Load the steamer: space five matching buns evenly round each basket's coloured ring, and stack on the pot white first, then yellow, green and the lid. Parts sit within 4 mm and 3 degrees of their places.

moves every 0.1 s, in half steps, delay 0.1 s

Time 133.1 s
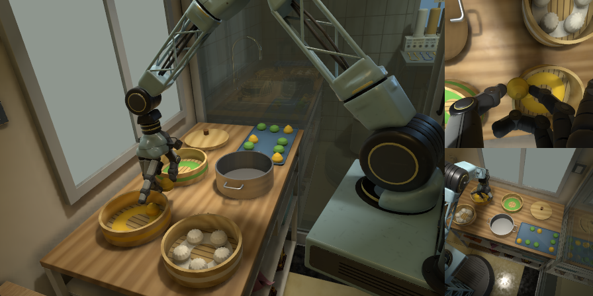C527 R440633458507599492449497414042t500464674i530627655m500530679r470475619e522489447

R453522424
R468530449500496500500
R484528477
R494518493
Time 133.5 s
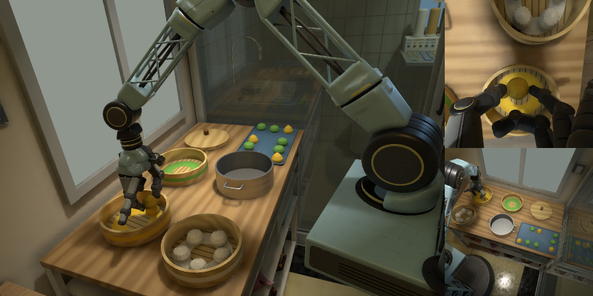C527 R430637442508599492451497413042t500464674i530627655m500530679r470475619e513493442

hold
hold
hold
hold
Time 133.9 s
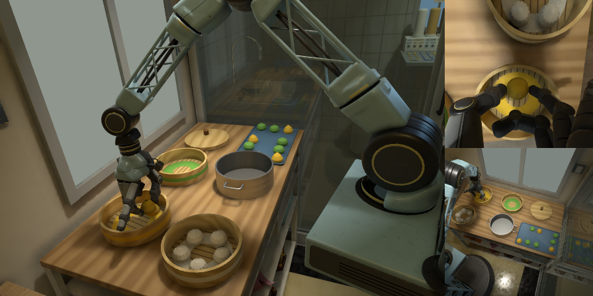C527 R430639441507599492452496412042t500464674i530627655m500530679r470475619e512495442

hold
R502520501t500503502i500501499
R500540500
R499560502t500503502
R499562502t500504501
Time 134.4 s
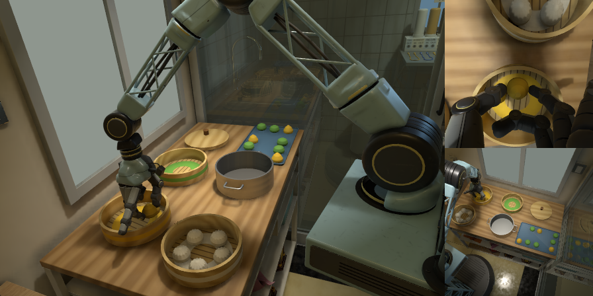C527 R430646441507599492452496412042t500464677i530628654m500530679r470475619e509498443

R500550500t500506501
R501534498t500508499
R500518500
R502512501
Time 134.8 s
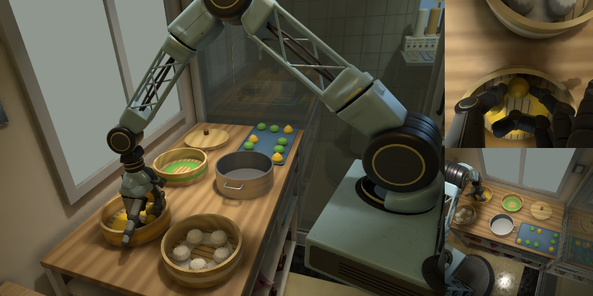C527 R430654441508599492452496412042t500466678i530628654m500531679r470475619e505502445

hold
Rt500501498
Rt500499498
Rt500498498
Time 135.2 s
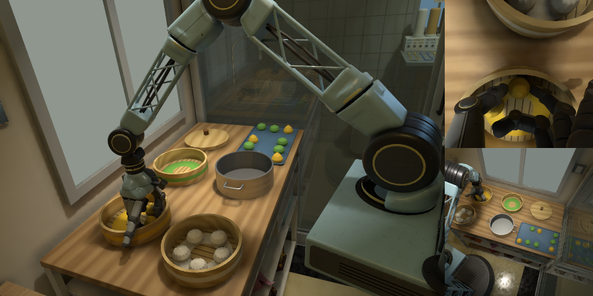C527 R430655441507599492452497412042t500466676i530628654m500532680r470475619e505503445

R500500500t500501498
Rt500495499m500505501
Rt500493500
Rt500492501
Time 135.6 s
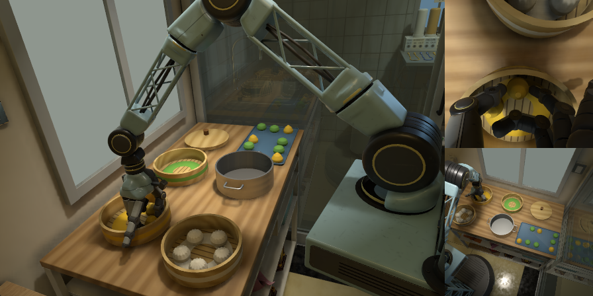C527 R430655441507599492452496412046t500462675i530628654m500532680r470475619e505503445

Rt500498501m500503499
Rt500502501m500503499
Rm500503499
Rt500504500m500503499
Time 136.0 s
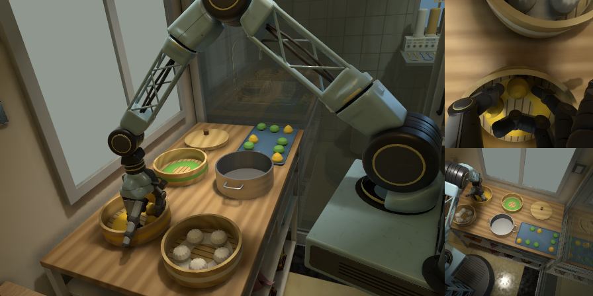C527 R430655441507599492452496412054t500459676i530628654m500536679r470475619e505503445

Rt500504500
Rt500505500
hold
Rt500503499
Rt500500499
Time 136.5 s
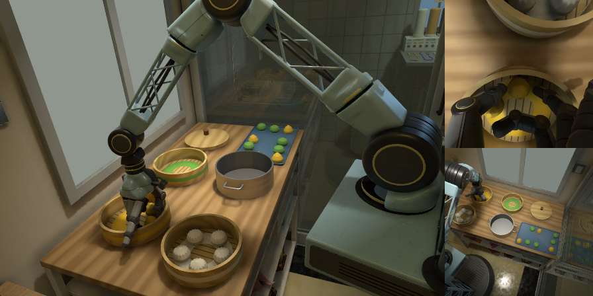C527 R430655441507599492452496412051t500464676i530628654m500539679r470475619e505503445

Rt500497500
R500496500
R500478500
R502452501
R508422508500502500500
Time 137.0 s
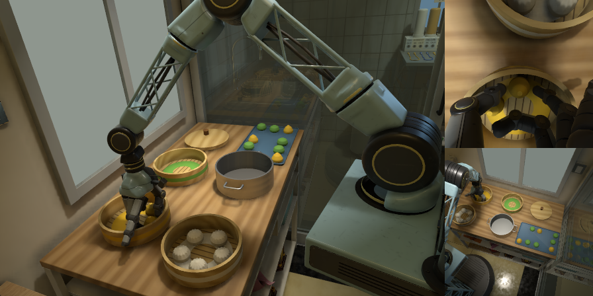C527 R430652441507599492452496412053t500462676i530628654m500539679r470475619e506502445

R517408521500504500500
R537418545500506500500
R558442567500508500500
R573468583500510500500
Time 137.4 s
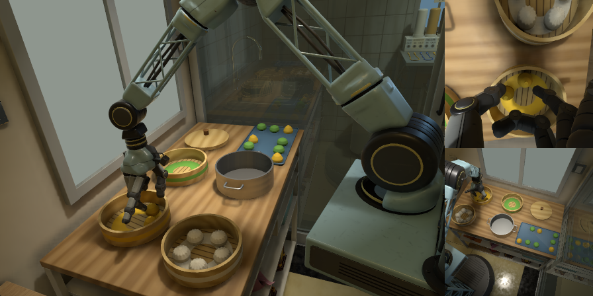C527 R435636447506599492449496414053t500462676i530628654m500539679r470475619e515492443

R575484588500510500500
R577496589502510501500
R577500589502510501500
R577500587502510501500
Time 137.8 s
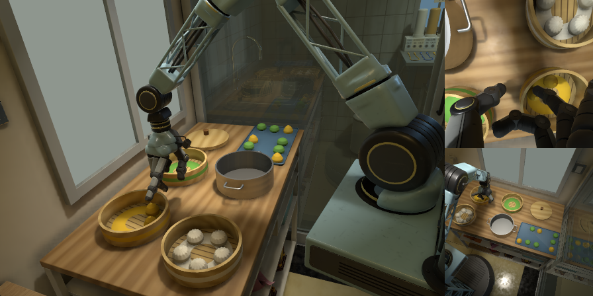C527 R450633465505600492443496418053t500462676i530628654m500539679r470475619e528486448

R575500588500510500500
R575500588500510500500
R577500589502510501500
R576500589502510501500
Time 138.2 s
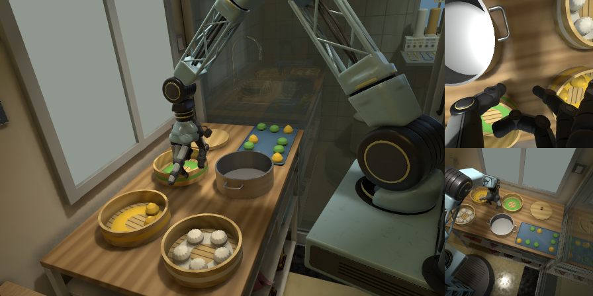C527 R465633483504600492438496422053t500462676i530628654m500539679r470475619e538484454

R576500589502510501500
R577500589502510501500
R577500587502510501500
R575500586502510501500
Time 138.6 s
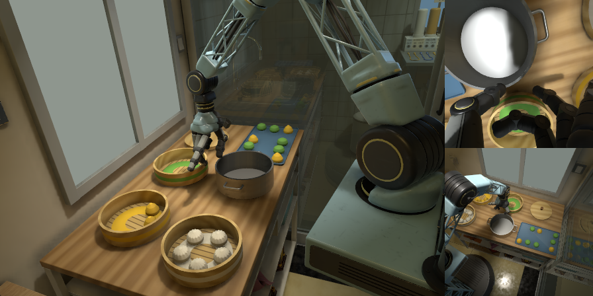C527 R481633501502600493432496426053t500462676i530628654m500539679r470475619e547483459

R575500588502510501500
R577500589502510501500
R577500589502510501500
R577500589502508501500
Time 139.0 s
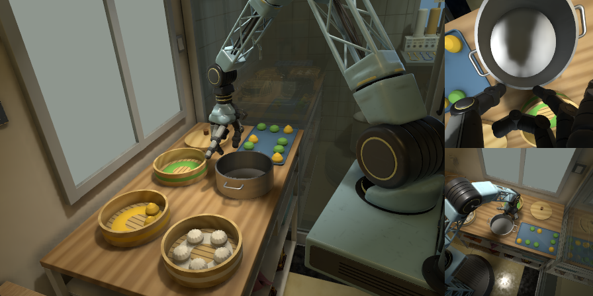C527 R496633519501600493427496431053t500462676i530628654m500539679r470475619e555484465

R577500589503508499500
R577500587503510499500
R575500586502510501500
R576500586502510501500
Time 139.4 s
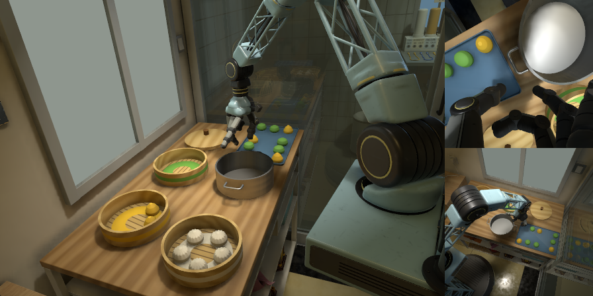C527 R511633537500600494423496436053t500462676i530628654m500539679r470475619e563486471

R577500587502510501500
R575500586502510501500
R577500589502510501500
R576500589502510501500
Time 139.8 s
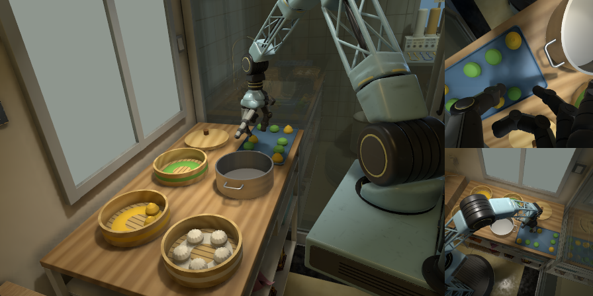C527 R526633555498600495419496441053t500462676i530628654m500539679r470475619e571491478

R575502586503510499500
R575500586503510499500
R575500586502510501500
R577502589504510502500
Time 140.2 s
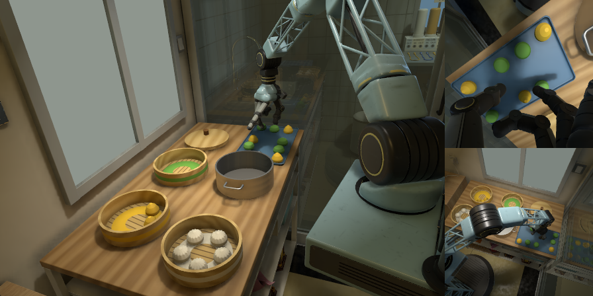C527 R542633572498600496415496447053t500462676i530628654m500539679r470475619e577497486

R576504589504510502500
R575508586503510499500
R574514585503510499500
R570526579503510499500
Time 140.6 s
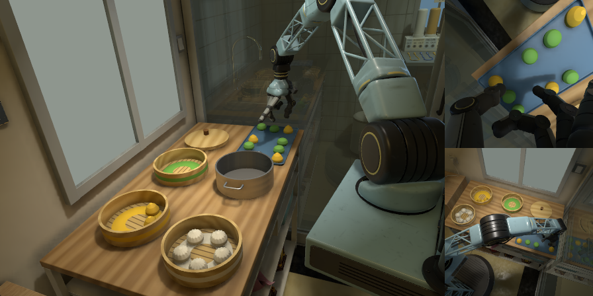C527 R557634590497600497412496453053t500462676i530628654m500539679r470475619e584507494

R559534568504508502500
R541540547504506502500
R522538525502504501500
R505522509
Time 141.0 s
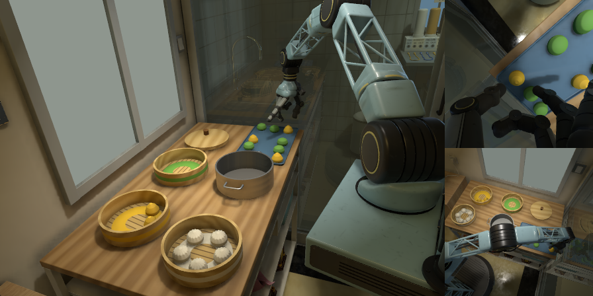C527 R568641603496600498409495458053t500462676i530628654m500539679r470475619e589519502

R501508503
R500498500503500499500
hold
hold
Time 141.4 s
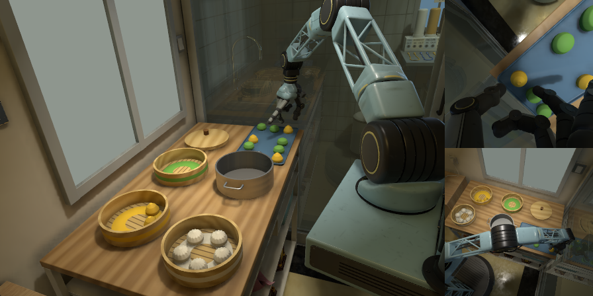C527 R568643603496600498409496459053t500462676i530628654m500539679r470475619e589521504

R496516498500504500500i500499501
R495534498500506500500
R493550497500508500500
R494552499500506500500
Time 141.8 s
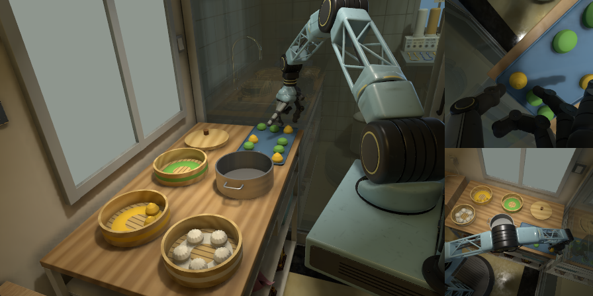C527 R568647603497600499408496461053t500462676i530627654m500539679r470475619e589522504

R496546498500504500500
R500532500
R503518499
R501510498
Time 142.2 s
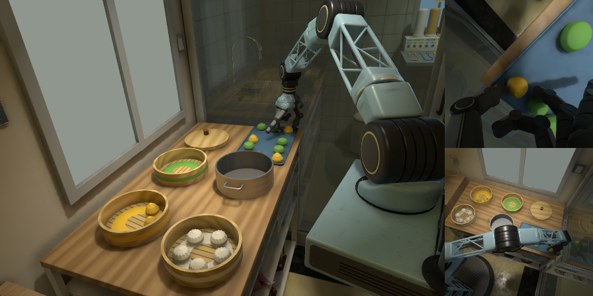C527 R567656603497600499407496464053t500462676i530627655m500539679r470475619e588527507

R500506500
hold
Rt500499500
Rt500498500
hold
Rt500503500m500493501
Rt500510500
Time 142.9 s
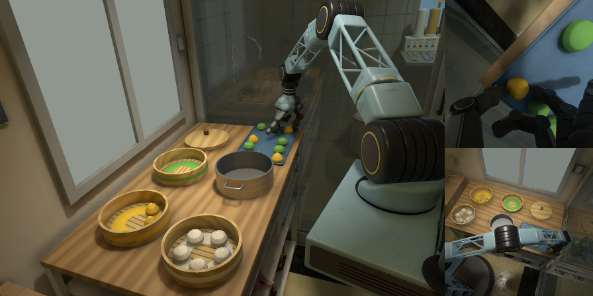C527 R567656603497600499407497464054t500461676i530627655m500539679r470475619e588527507

Rt500511500m500493500
Rt500511500m500492499
Rt500510500m500491499
hold
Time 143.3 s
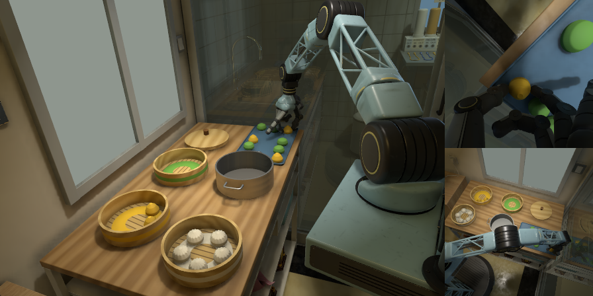C527 R567656603497600499407497464042t500468676i530627655m500534679r470475619e588527507

Rt500507499
Rt500504497
Rt500501497
Rt500498497
Rt500498497
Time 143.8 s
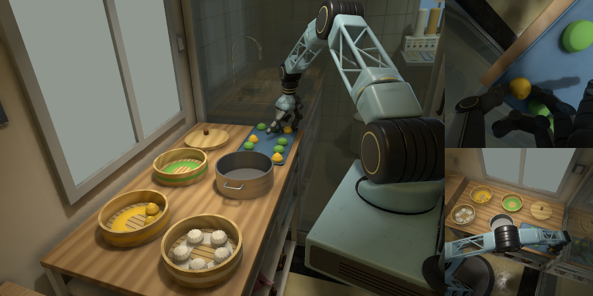C527 R567656603497600499407497464042t500468676i530627655m500533680r470475619e587527507

hold
hold
R497478497
R495452491500502500500
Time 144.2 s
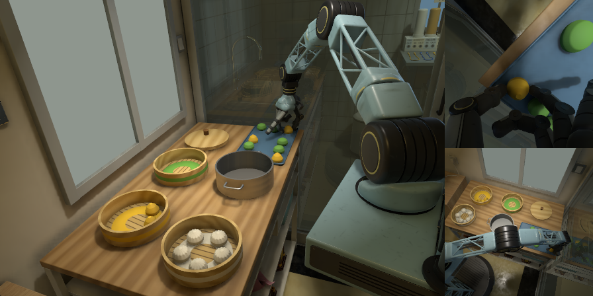C527 R567657603496600499407496464042t500464674i530627655m500530679r470475619e588527507

R482422481500516500500t500505503
R465412469500532500500
R444418453500544500500t500505503
R429436438500548500500t500507503
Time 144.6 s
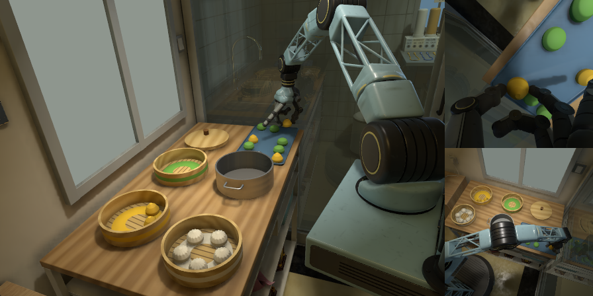C527 R564644600496600499404496474042t500464676i530627655m500529680r470475619e586517502

R418458428498548499500t500509501
R415472425498548499500t500511498
R413484424498546499500
R412490422499546502500
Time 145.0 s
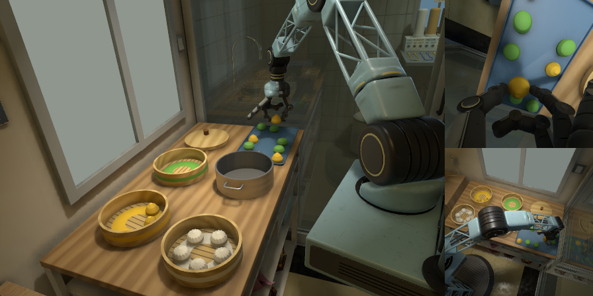C527 R548634586497600501400497508041t500467679i530627655m500532680r470475619e574503491

R412496422499546502500
R412500422500546500500
R412500422498546499500
R412498422498546499500
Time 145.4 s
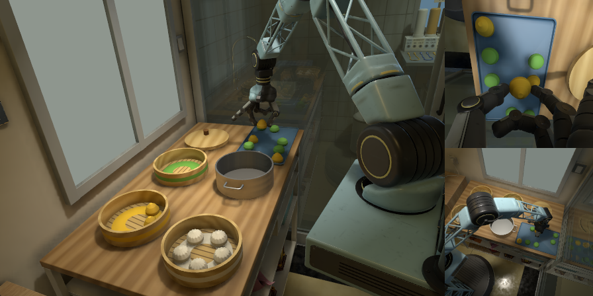C527 R531633570496600502408496539041t500469678i530627655m500534680r470475619e562495481

R412498422499546502500
R412498422499546502500
R412500422500546500500
R412500422498546499500
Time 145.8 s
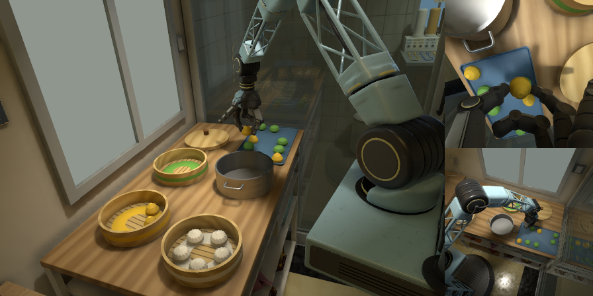C527 R513633554497600503426496567041t500469678i530627655m500534680r470475619e550490470

R410500421498546499500
R412500422500546500500
R412498423500546500500
R412498422499546502500
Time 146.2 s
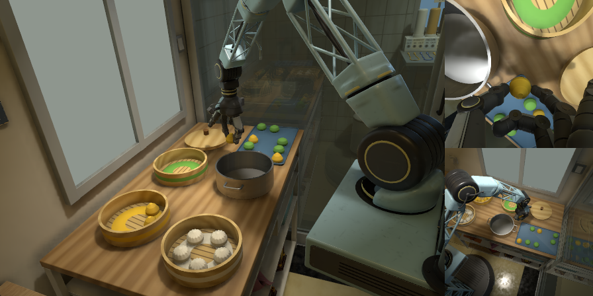C527 R495633538498600503452496588041t500469678i530627655m500534680r470475619e537488459

R412500422499546502500
R412500422500546500500
R412498422500546500500
R412498422500546500500
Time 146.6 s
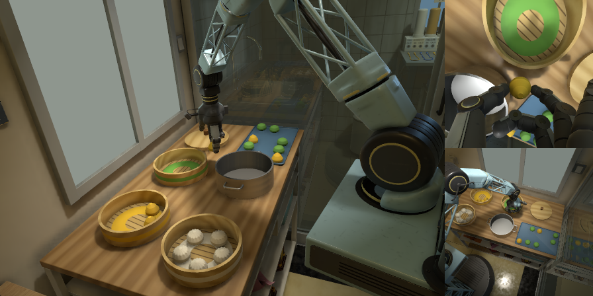C527 R478633522499600504483496598041t500469678i530627655m500534680r470475619e525487447

R414500422500546500500
R412500422500548500500
R412500422500548500500e444516434
R412500422499546502500e446518434
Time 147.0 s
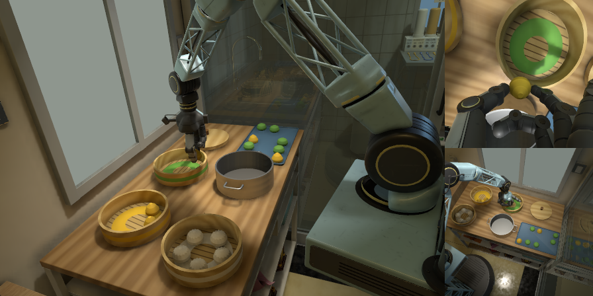C527 R460633507501600504516496599041t500469678i530627655m500534680r470475619e514489435

R412500422499546502500
R412500422500546500500
R412500422500546500500
R412500422500546500500
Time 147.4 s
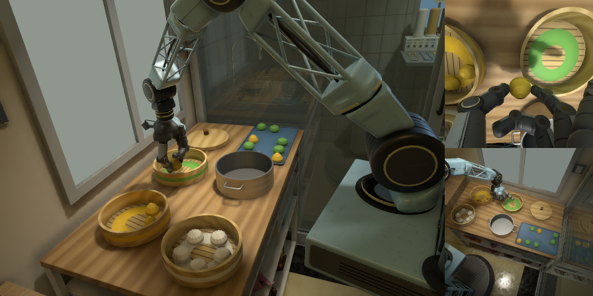C527 R443633491502600503547496588041t500469678i530627655m500534680r470475619e504493421

R414500422499546502500
R414500422499546502500
R412506422499546502500
R417512426500546500500
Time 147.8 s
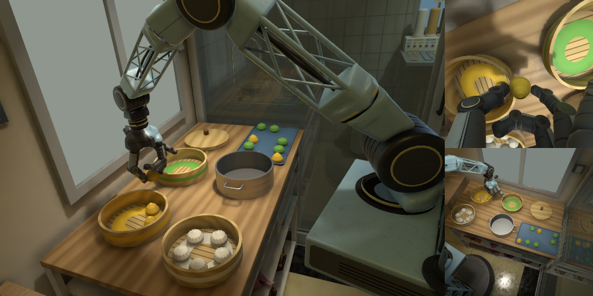C527 R423633473502600502576497565041t500469678i530627655m500534680r470475619e493501406

R435524440500538500500
R456530461499528502500
R479528482499516502500
R494518495
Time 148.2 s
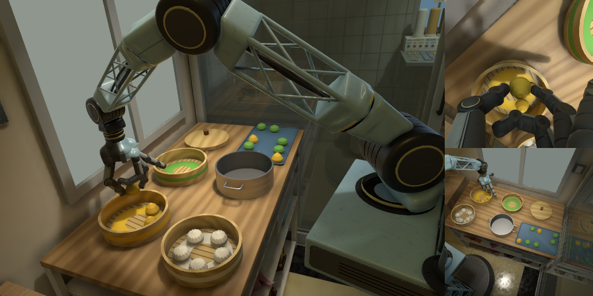C527 R411637462503600502589496546041t500469678i530627655m500534680r470475619e487508401

hold
hold
hold
R500500500
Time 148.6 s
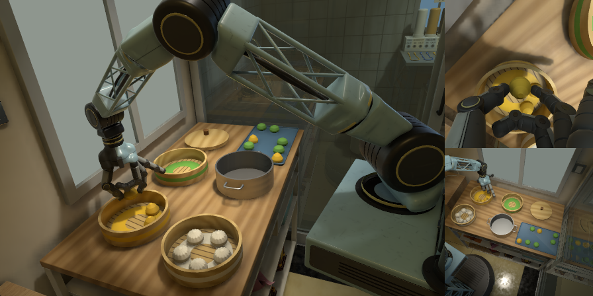C527 R410639461503600501590497543041t500469678i530627655m500534680r470475619e486509400

hold
R498510499t500497498i500501499
R497528497
R495548496t500497498
R495560496t500498498
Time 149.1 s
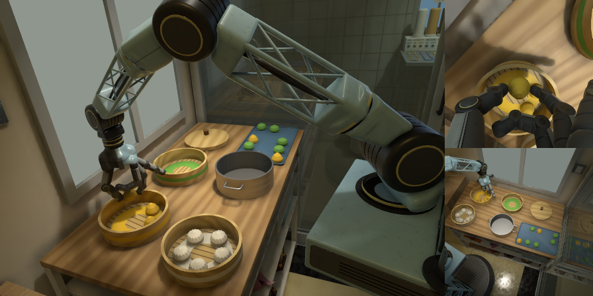C527 R410642461503600501590497543042t500466677i530628654m500531680r470475619e485510401

R498558499t500501498
R500542500t500505498
R500526500
R500514500
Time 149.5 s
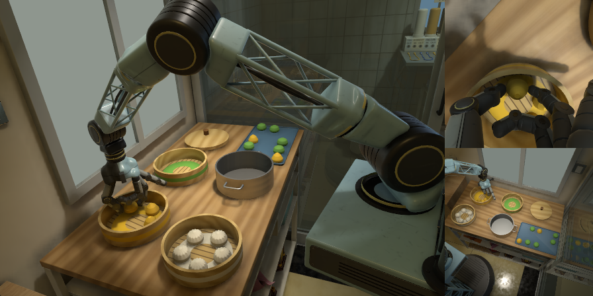C527 R409653461503600501590497543042t500463675i530628654m500529679r470475619e481517402

R500508500
hold
hold
hold
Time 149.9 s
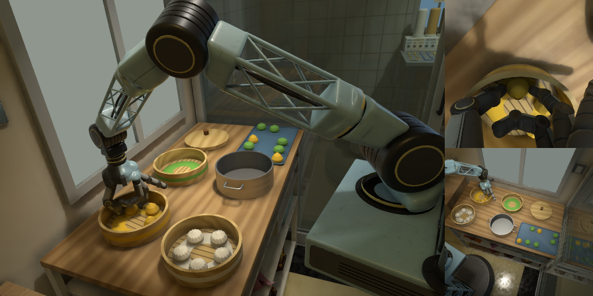C527 R409655461503600501590497543042t500464675i530628654m500529680r470475619e480517402

Rt500495502m500505500
Rt500493502
Rt500493502
Rt500498501m500504500
Rt500502500m500503499
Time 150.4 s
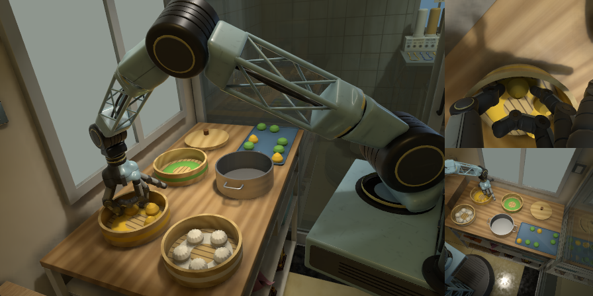C527 R409655461503600501590497543052t500458677i530628654m500534680r470475619e481517402

Rt500503499m500503499
Rm500503499
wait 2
R504500502
R507498503
R509498504
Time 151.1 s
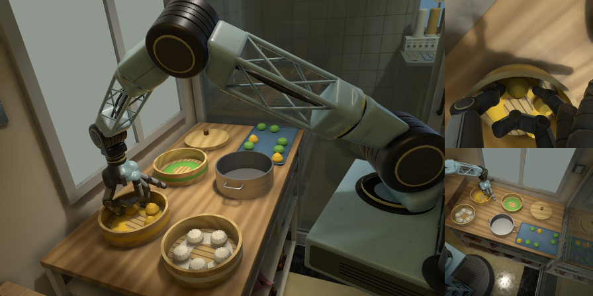C527 R409655461503600501590497543054t500461676i530628654m500538678r470475619e481517402

R507498503
hold
hold
R496500498
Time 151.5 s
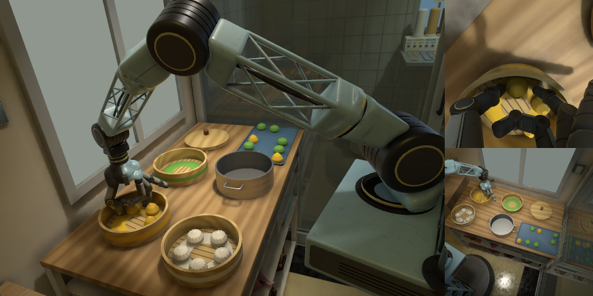C527 R411655461503600501590497543054t500461676i530628654m500538678r470475619e481516402

R493500497
hold
hold
hold
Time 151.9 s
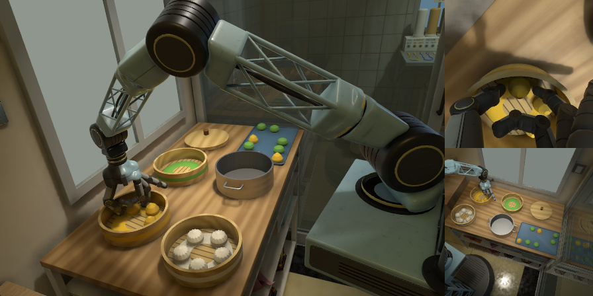C527 R410655461503600501590497543054t500461676i530628654m500538678r470475619e481517402

R500478500
R501452503
R508420508
R520408520
R540418544502500501500
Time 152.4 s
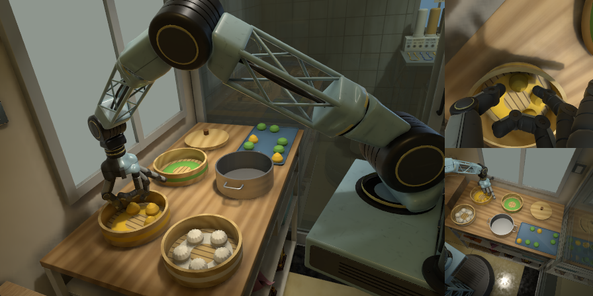C527 R410646461503600501590497543054t500461676i530628654m500538678r470475619e484512401

R562442567
R575470582501498498500
R578484585501496498500
R578494585502496501500
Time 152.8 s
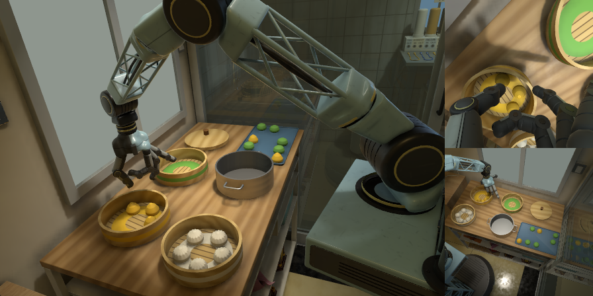C527 R421633473502600502590497544054t500461676i530628654m500538678r470475619e492502406

R581498584
R580500586502498501500
R580500586503498499500
R580500586503498499500
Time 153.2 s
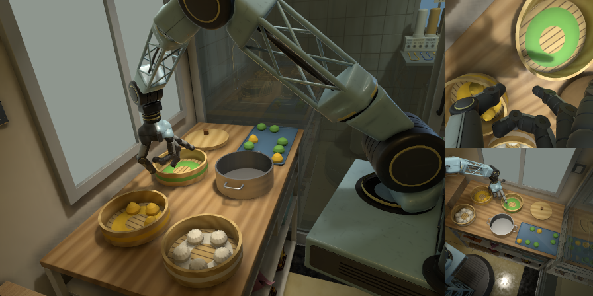C527 R437633490501600503589497546054t500461676i530628654m500538678r470475619e497498415

R581498584502498501500
R581500584502496501500
R580500586
R578500585504498500500
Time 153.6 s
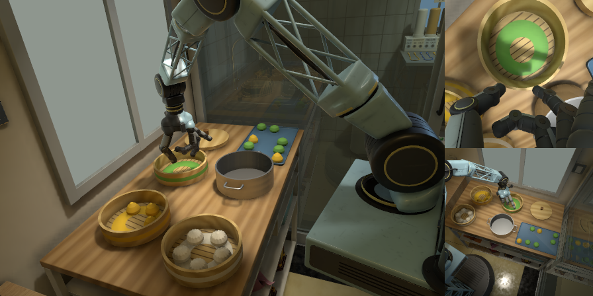C527 R453633508501600504588497548054t500461676i530628654m500538678r470475619e503495426

R578500585e521500547
R579500583502498501500e523502547
R580500586502496501500
R582500587
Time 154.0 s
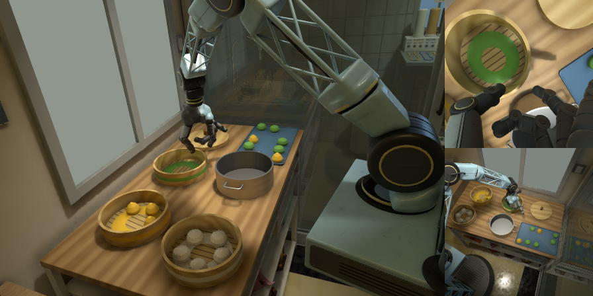C527 R469633525500600506587497549054t500461676i530628654m500538678r470475619e508495436

R581498584504498502500
R579500583504498502500
R578500585
R578500585502498501500
